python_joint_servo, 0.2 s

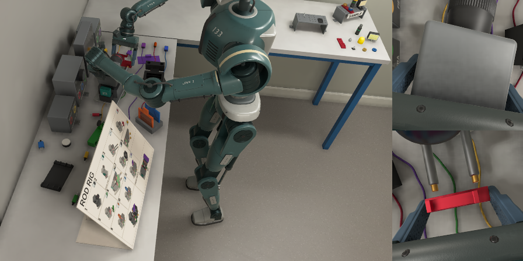R joints 48 63 -68 97 -90 56 -46, 461 -262 53, 16 44 -88, 94 -34 0, 85. L joints 71 -1 -78 50 -88 74 116, 519 -100 102, -16 -43 -89, -94 34 1, 101. Torso joints 494. Base. Camera 401 1108 1226, -15 -62 -77, -99 12 10
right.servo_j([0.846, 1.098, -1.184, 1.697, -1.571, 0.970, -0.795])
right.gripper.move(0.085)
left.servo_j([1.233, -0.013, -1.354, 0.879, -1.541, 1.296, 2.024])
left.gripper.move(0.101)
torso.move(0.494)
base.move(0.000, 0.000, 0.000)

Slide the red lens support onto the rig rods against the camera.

right.gripper.move(0.073)
left.gripper.move(0.070)
base.move(0.000, 0.000, 0.001)
